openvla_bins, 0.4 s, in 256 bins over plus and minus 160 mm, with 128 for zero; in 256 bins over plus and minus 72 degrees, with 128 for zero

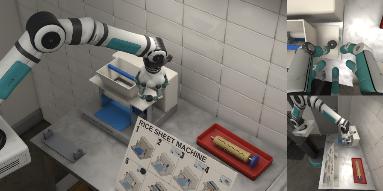R 26 -18 1863, -5 56 83, -10 82 -56, 51, tips 0 -33 147, 31 -11 147, 21 28 147, -18 27 146, -31 -9 147. Base. Camera 1438, -3 -76 -65

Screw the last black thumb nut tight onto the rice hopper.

120 132 94 130 151 107 82 128 128 128 128 128 128 128 128 128 128 128 128 128 128 128 128 128 128
